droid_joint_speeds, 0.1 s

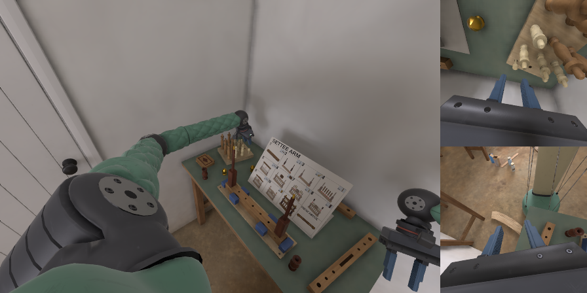R joints 87 35 -108 106 113 -100 47, 591 -132 248, -62 -26 -74, -39 92 0, 46. L joints 39 56 -39 75 64 -66 0, 878 648 142, 36 -5 -93, 12 99 0, 32. Torso joints 822. Base. Camera 124 68 834, 52 59 -62, 74 -67 -1

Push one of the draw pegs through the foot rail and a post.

[0.00, 0.00, 0.00, 0.01, 0.00, 0.00, 0.00, 0.59, -0.03, -0.07, -0.01, -0.12, -0.03, 0.09, -0.05, 0.71, 0.000, 0.000, 0.000, 0.00]
